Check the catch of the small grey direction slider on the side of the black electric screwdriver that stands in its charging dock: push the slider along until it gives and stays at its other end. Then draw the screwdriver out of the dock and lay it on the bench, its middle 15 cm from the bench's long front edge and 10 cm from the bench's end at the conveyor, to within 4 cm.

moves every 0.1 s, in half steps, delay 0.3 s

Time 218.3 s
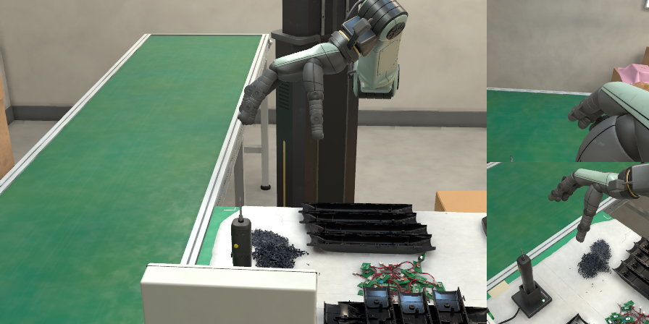C524 R513612539471583453408489537115t519487648i527625649m505626650r484626645e570620627

hold
R497502499497500499500t500503501i500496501m500496500r500496500
R494506502494498502500t500507501i500493501m500493500r500493500
R487514502488494503500t500510501i500490501m500490500r500490500
R478524503481492503500t500511500i500490500m500489500r500489500
R471532503472490502500t500511500i500490500m500489500r500489500
R466538504468490502500t500511500i500490500m500489500r500489500
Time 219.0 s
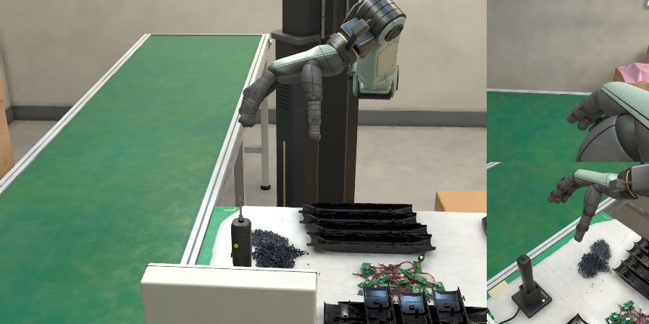C524 R512613539471582450407490536109t520492649i527619650m505621650r484621645e570621628

R465542502465488505500t500511500i500490500m500489500r500489500
R465544502463488506500t500511500i500490500m500489500r500489500
R463544503465488505500t500511500i500490500m500489500r500489500
R462544501465488505500t500499500i500501500m500499500r500495500
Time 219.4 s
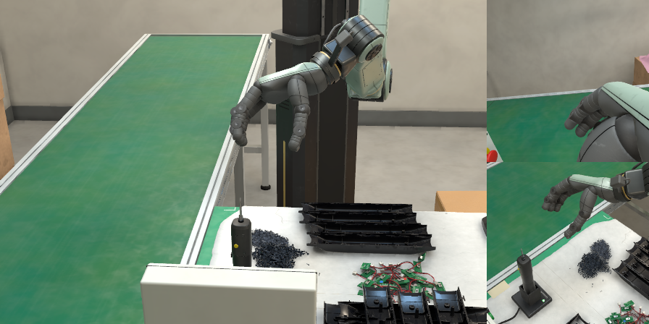C524 R506619538474571435405494532085t520504649i527608650m505609650r484609645e569626641

R462544501463488506500t500509499i500496499m500497499r500496500
R462546501463488506500t500499500m500498500r500499500
R464542500467488505500t500504500i500496500m500495500r500497500
R469536501471490503500t500504500i500497500m500499500r500498500
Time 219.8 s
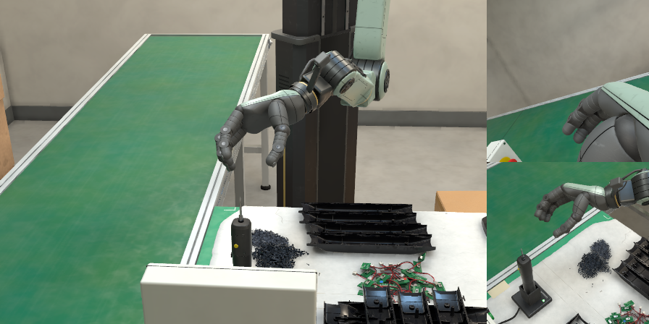C524 R497628537480548414403499522065t520514649i527599650m505598650r484596645e570631656

R478528500478494503500t501518497i500491499m500496499
R486520500487496502500t500501500i500499500m500499500
R493510500493498500500t500502500i500498500m500498500
Rt499492502i500503501m500500501
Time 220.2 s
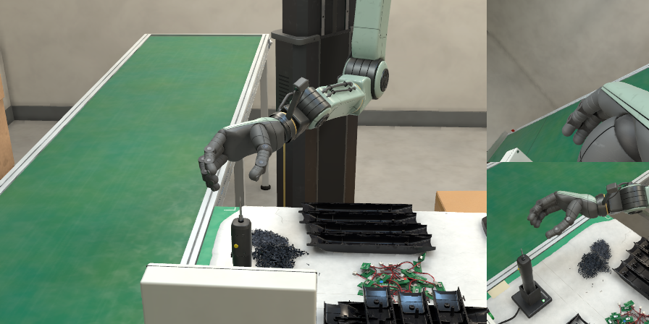C524 R491636537487526404401500514055t520520649i527594650m505594650r484594645e570632663

R500502500500500500500t500496500
R500500500
Rt500498500
hold
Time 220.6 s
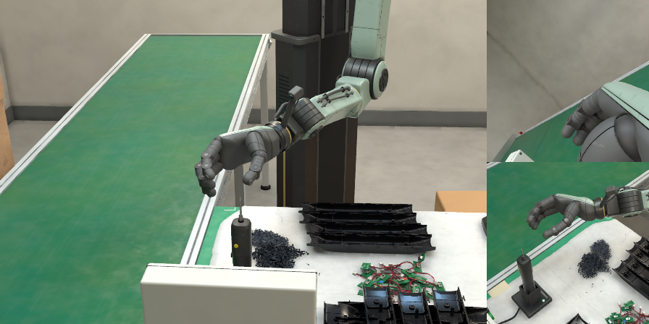C524 R489638537488521403401500512050t520523648i527591650m505592649r484593645e570632663

R500504500
R500518500e500518500
R500534500e500536500
R500546500e500544500
R500552500e500542500
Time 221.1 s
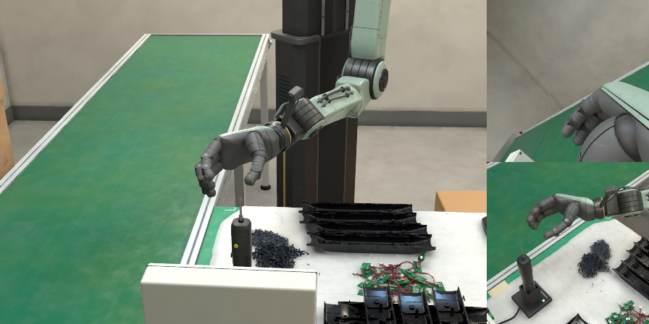C524 R489638537488521403401500512054t519519649i527592650m505593650r484593645e570632663

R500546500e500540500
R500540500e500540500
R500540500e500540500
R500540500e500540500
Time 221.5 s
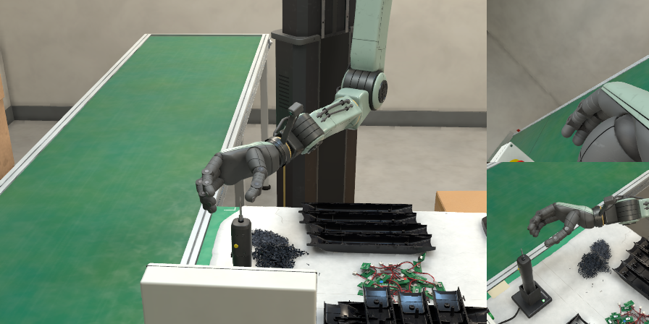C524 R489648537488521403401500512054t519519649i527592650m505593650r484593645e570641663

R500536500e500540500
R500526500e500540500
Re500524500
hold
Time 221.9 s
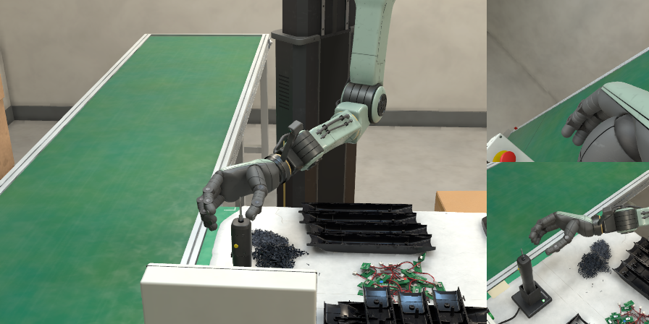C524 R489657537488521403401500512054t519519649i527592650m505593650r484593645e570649663

hold
hold
hold
R504504492t500502500i500498500m500498500r500498500
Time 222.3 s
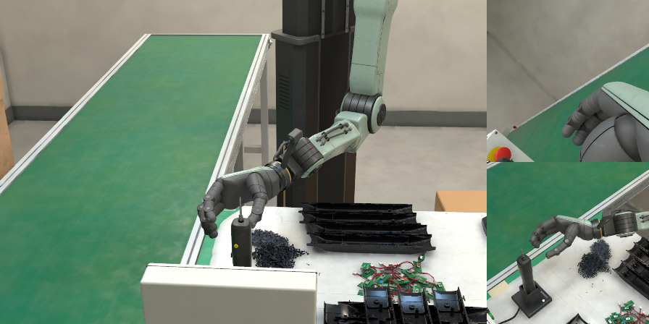C524 R489660537488521403401500512054t519519649i527592650m505593650r484593646e570655663

R512506482t500501500i500499500m500499500r500496500
R520510465t501509499i500495499m500497499
R522512451t500501500i500498500m500498500r500499500
R520512443t500502500i500498500m500499500r500499500
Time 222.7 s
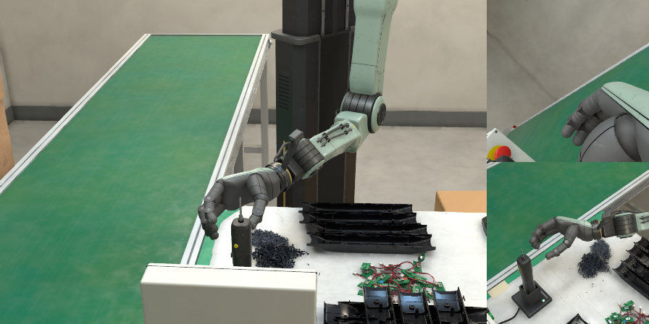C524 R490660535488521403401500512052t519520649i527592650m505592650r484593646e570655663

R513510445t500509499i500494500m500496500
R504504449t500501500i500499500m500499500
R499502455t500499500i500501500
R498500468
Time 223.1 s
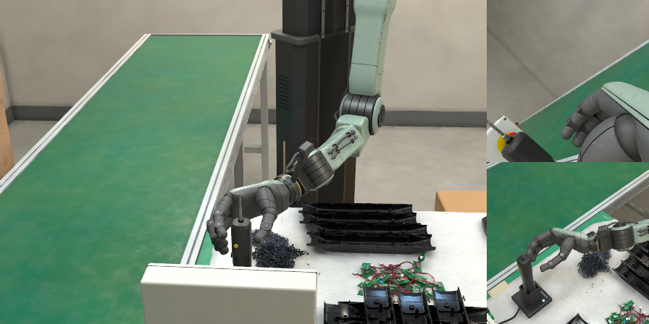C524 R494663525488521403401500512047t520523649i527589650m505590650r484590646e568653656

R498500482
R499500491
hold
hold
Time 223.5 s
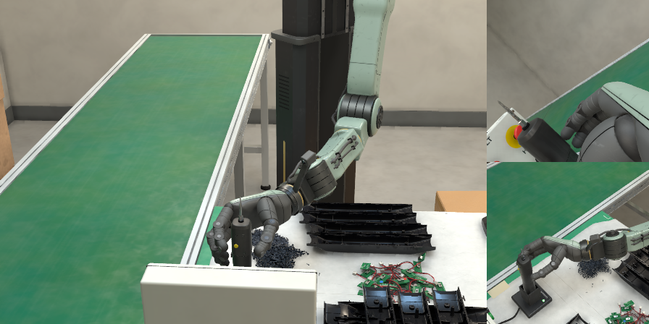C524 R494663516488521403401500512045t520524649i527588650m505588650r484589646e565651648

hold
Rt500503500i500496500m500497500r500496500
Rt500504500i500495500m500495500r500495500
Rt500504500i500495500r500495500
Rt500504500i500495500m500495500r500495500
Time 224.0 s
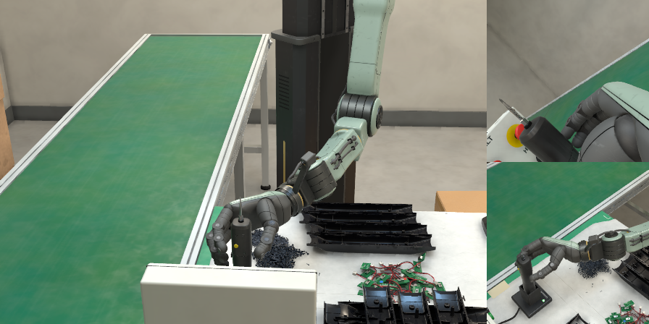C524 R494663515488521403401500512045t520524649i527589650m505588650r484589646e565651647

Rt500504500i500495500m500495500r500495500
Ri500495500m500495500r500495500
Rt500499500i500495500m500501500r500495500
Ri500494500m500501500r500495500
